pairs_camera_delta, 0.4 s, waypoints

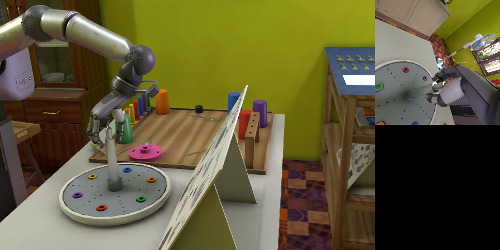R -184 36 980, 4 93 37, -91 19 -37, 29, tips 11 18 104, 20 60 105, 6 60 105, -8 34 54. Base. Camera 1336, -4 -93 -37

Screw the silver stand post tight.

position x=+1 y=+0 z=+0 rotation rx=-0.6 ry=-4.2 rz=-1.5 grip=-1 thumb thumb_x=+1 thumb_y=+0 thumb_z=+0 index index_x=-1 index_y=+0 index_z=+0 middle middle_x=+0 middle_y=-1 middle_z=+0 ring ring_x=+0 ring_y=+0 ring_z=+1 | base forward=+0 left=+0 turn_left=+0.0
